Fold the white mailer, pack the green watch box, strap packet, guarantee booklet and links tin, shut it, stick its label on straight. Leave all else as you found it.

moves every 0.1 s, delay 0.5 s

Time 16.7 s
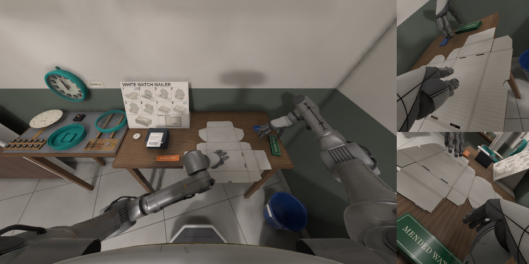C549 R613662382499600500400499504102t510500636i525618632m507617635r489615631e618597302 L519662326500600500429500430039t530396602i528347608m505335610r481344605e428643271 E500549

Rt501505495i500501499
R496498499500499500500i500501499 L500506500502499498500
R491499501500498500500 L502520500506499494500i500498497
R489499501500497500500i500501499r500500499 L502530499509499492500i500499499
L501532498509499491500i500500499
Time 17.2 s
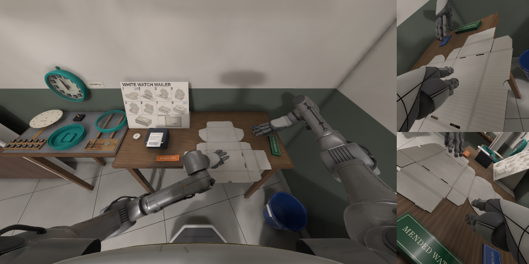C549 R613662382499600500400499504041t530602604i529652608m505664612r481655607e618597302 L519662326500600500429500430039t530395601i529346606m505335610r481343605e428643271 E500549

R497498499i500501499r500500499 L501528498508499493500i500502502
Ri500501499 L501522499508499495500i500501501
L501516500508499497500i500501501
Ri500501499 L500511501510500498500
L499508502513500500500
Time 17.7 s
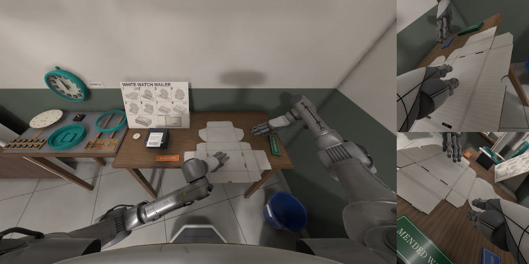C549 R610662383499600500400499501039t530605601i529653607m505666610r481656606e617597303 L521670327508599508430511429040t530395601i529343603m505335610r481343605e426645264 E500549

Ri500501499 L498507502515500500500
L499507503517499501500
Ri500500499 L499507504518499501500
L499507503518500501500e515504471
L498507503516500501500t499504505e518503472
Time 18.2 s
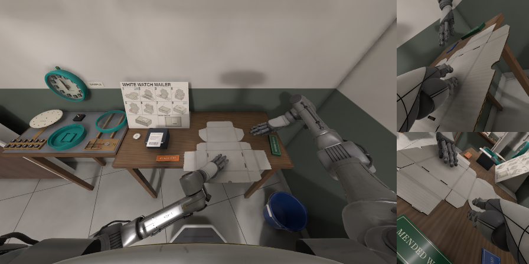C549 R610662383499600500400499501039t530605601i529654606m505666610r481656605e616597303 L522680328515595526432529432037t531393598i529345605m505335610r481343605e425648250 E500549

Ri500499500 L499507502513500501500e521501473
Ri500503496 L499505501509500501500t499505506e520500479
L499504500t498507508e513500488
Lt498506507
Lt498508510
